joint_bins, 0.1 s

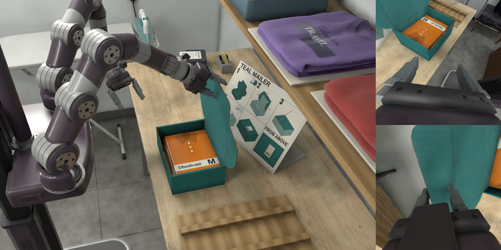R joints -30 37 -9 102 88 -25 21, 616 30 366, 82 0 -58, -58 0 -82, 50. L joints 50 40 4 134 66 53 -1, 322 247 197, 36 -71 -61, -90 -43 -3, 94. Torso joints 851. Base. Camera 233 -1045 1186, 18 73 -66, 97 -24 0

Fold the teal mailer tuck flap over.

126 126 135 134 89 114 169 136 128 128 128 128 128 128 128 255 128 128 128 128
